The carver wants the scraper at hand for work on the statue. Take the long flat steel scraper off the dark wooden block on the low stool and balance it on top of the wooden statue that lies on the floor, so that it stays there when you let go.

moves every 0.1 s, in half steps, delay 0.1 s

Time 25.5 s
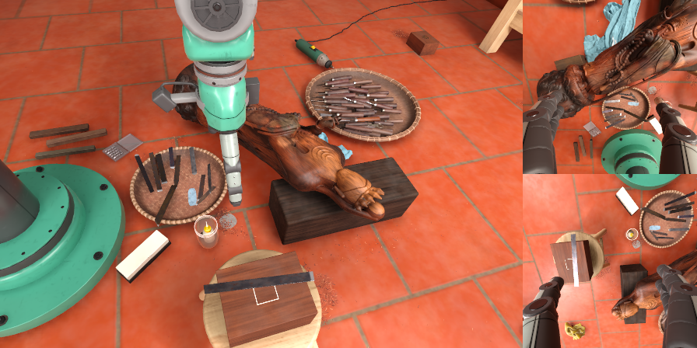C553 R484591325500600500477500597126t500425646i512574647m488574647e473460324 L488609450500600500523500403126t500575645i512426647m488426647e457485441

hold
R499500497498504499500
R494502491497512498500
R489506485495520497500
R485508480493526495500
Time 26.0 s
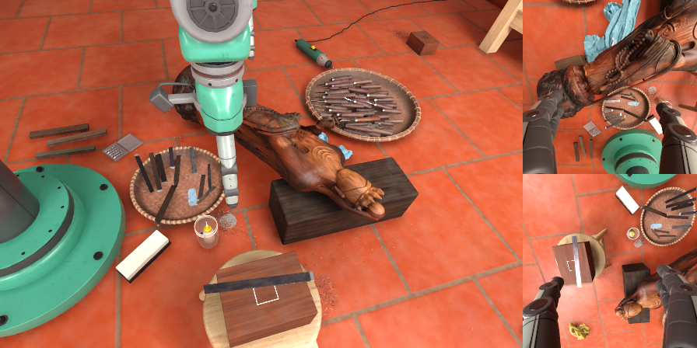C553 R483592323501600498485502599126t500425646i512574647m488574647e472460325 L488609450500600500523500403126t500575645i512426647m488426647e457485441

R480510476492532494500
R479512474491534492500
R481514475490536490500
R481514475492536490500
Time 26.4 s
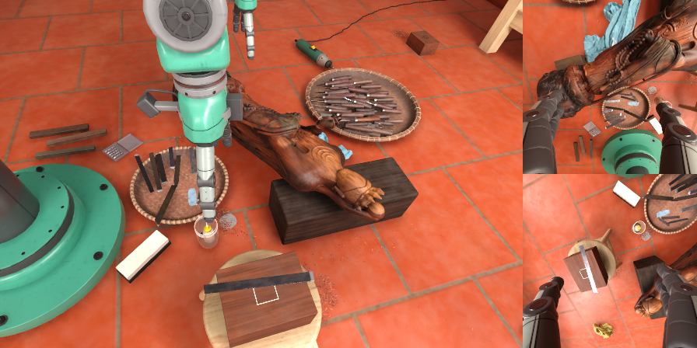C553 R480594318505599491509508599126t500425646i512574647m488574647e469462329 L488609450500600500523500403126t500575645i512426647m488426647e457485441

R481516475492536490500
R483516476493536488500
R481518478492536487500
R480518476493536488500
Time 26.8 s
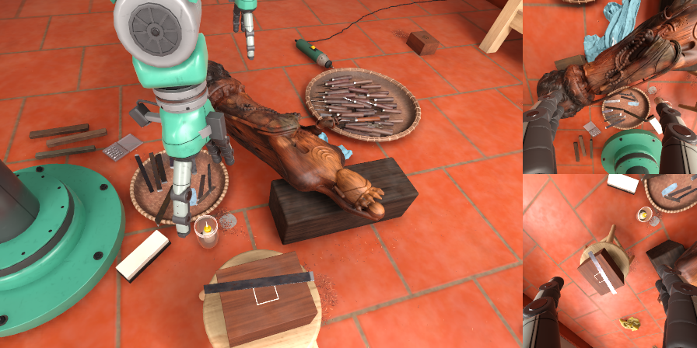C553 R476597314510598485532511594126t500425646i512574647m488574647e466466333 L488609450500600500523500403126t500575645i512426647m488426647e457485441

R483520476495536487500
R484520477495536487500
R484522482495536487500
R484522482496536485500
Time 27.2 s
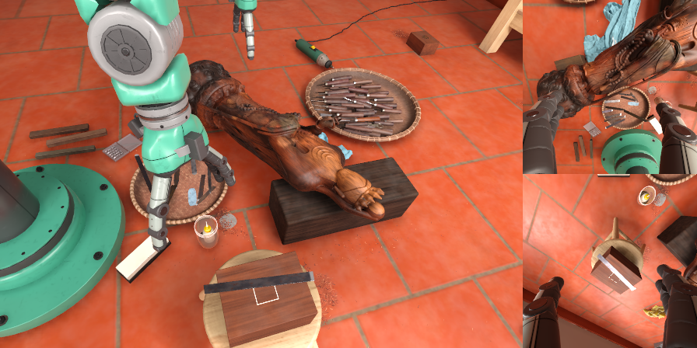C553 R473601308514597478556510582126t500425646i512574647m488574647e462472337 L488609450500600500523500403126t500575645i512426647m488426647e457485441

R484524482497534483500
R486526481497534483500
R485526483499534484500e505536496
R487526484500534483500e510534492
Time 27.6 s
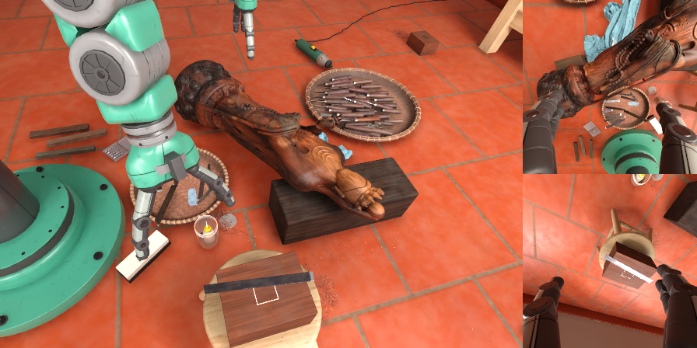C553 R470607304518594472576505565126t500425646i512574647m488574647e460479339 L488609450500600500523500403126t500575645i512426647m488426647e457485441

R485528483498534482500
R485530483498534482500
R484530484501534481500
R489530485502532479500
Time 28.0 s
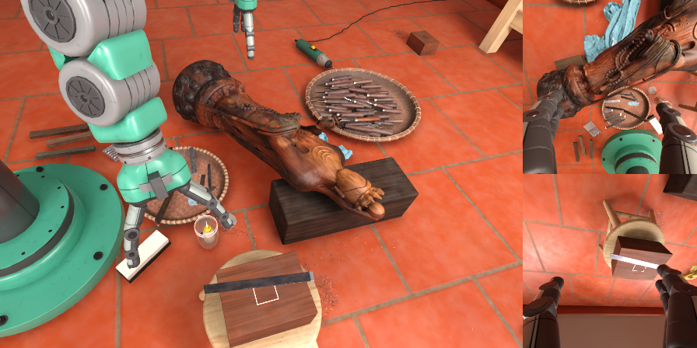C553 R467612301522592467589494545126t500425646i512574647m488574647e461486337 L488609450500600500523500403126t500575645i512426647m488426647e457485441

R487532487501532481500
R489534485501532481500
R486536485502534479500
R490534486503532478500
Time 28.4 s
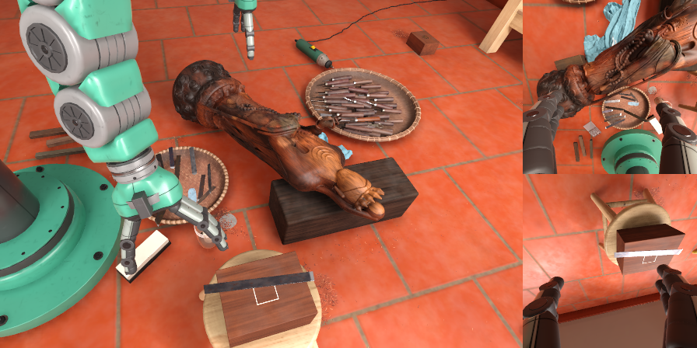C553 R465619297526589462596481522126t500425646i512574647m488574647e461496336 L488609450500600500523500403126t500575645i512426647m488426647e457485441

R492534487503532478500
R491538489503530478500
R492536490503528478500
R493532493505526479500
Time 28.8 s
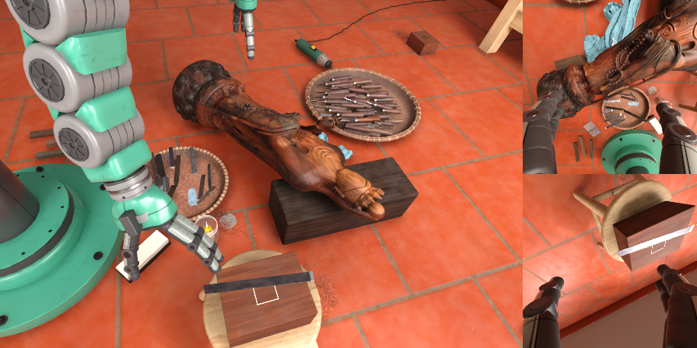C553 R463627294532585457593464498126t500425646i512574647m488574647e459509336 L488609450500600500523500403126t500575645i512426647m488426647e457485441

R492526494506520485500
R493520495502514489500
R498512496502508494500
R498506499501504496500
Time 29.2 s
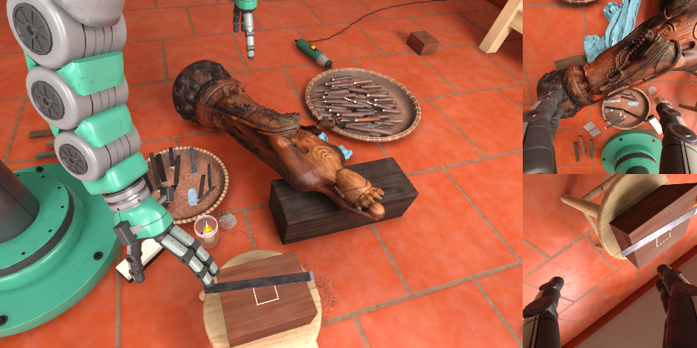C553 R462632293534583456589457487126t500425646i512574647m488574647e458514336 L488609450500600500523500403126t500575645i512426647m488426647e457485441

R500502500501502498500
hold
hold
R509510501
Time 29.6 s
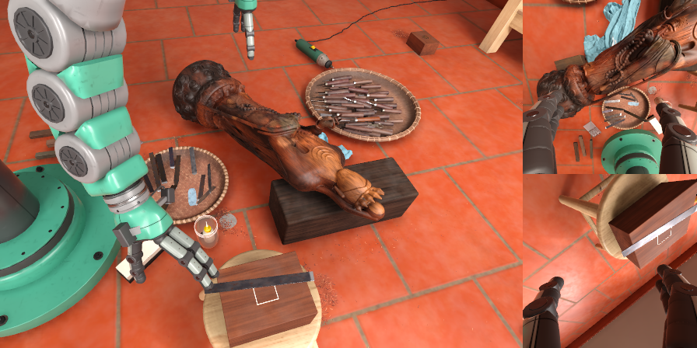C553 R462632293534583456589456485126t500425646i512574647m488574647e457515336 L488609450500600500523500403126t500575645i512426647m488426647e457485441

R517524500
R524538500
R528546502
R525552503
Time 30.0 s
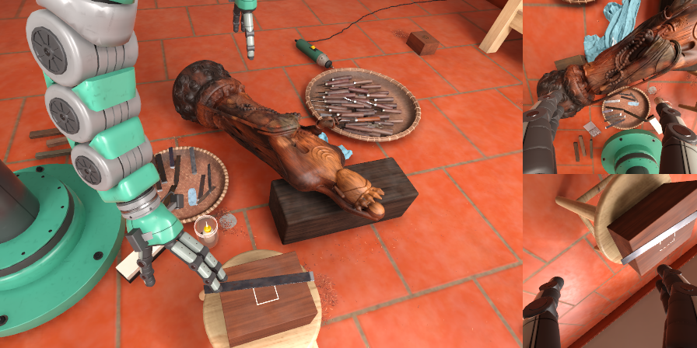C553 R466638293534583456589456485126t500425646i512574647m488574647e458518335 L488609450500600500523500403126t500575645i512426647m488426647e457485441

R521552502
R513544502
R506534502
R506522502
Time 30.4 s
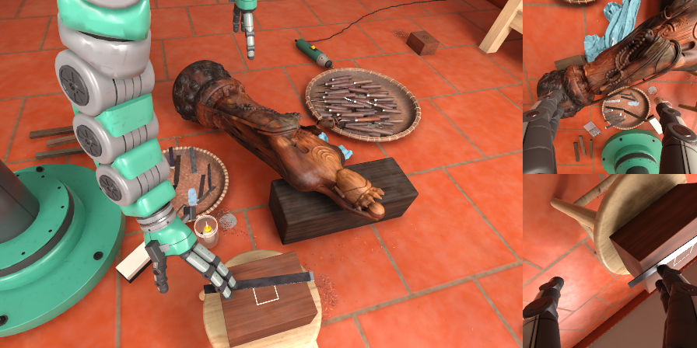C553 R469648294533583455589456485126t500425646i512575646m488574647e458528334 L488609450500600500523500403126t500575645i512426647m488426647e457485441

R503516499
Ri500493503
Ri500489505
Ri500487506
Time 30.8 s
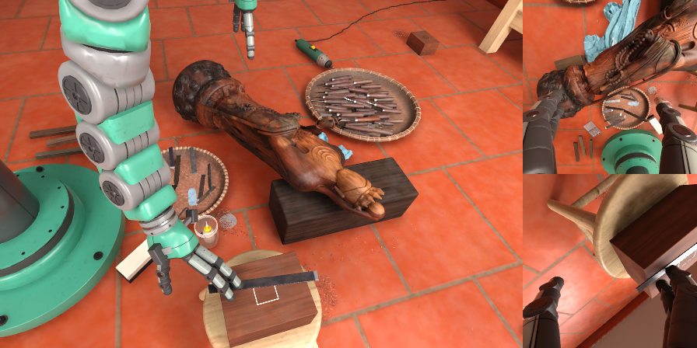C553 R470650294535582456588454485126t500425646i512583643m488574647e457531334 L488609450500600500523500403126t500575645i512426647m488426647e457485441

R497504501i500485506
Ri500483507
R496504499i500482507
R491504499i500481508
R489504498i500479508
R487506498i500477508
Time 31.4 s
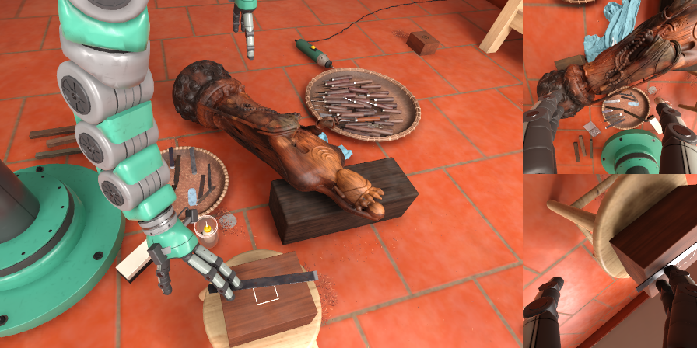C553 R470650294536582456588454485126t500425645i512582643m488574647e457531334 L488609450500600500523500403126t500575645i512426647m488426647e457485441

R485506497i500476508
R482506498i500475508
R481504496i500473509
R485492497i500472509
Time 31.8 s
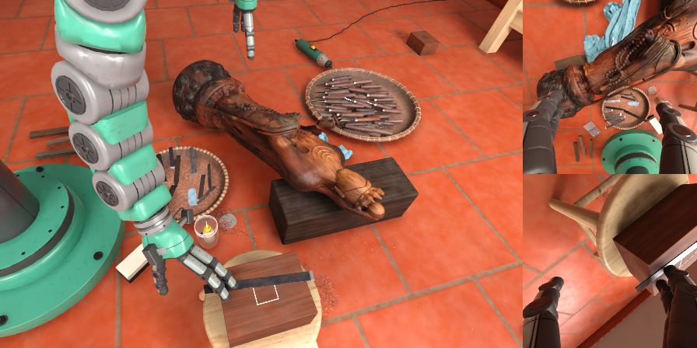C553 R468650294536582456587454486126t500425645i512581644m488574647e456531334 L488609450500600500523500403126t500575645i512426647m488426647e457485441

R493480495501500503500i500471509
R506472492507498490500i500473508
R513470487511496476500
R517470485515496467500i500491502
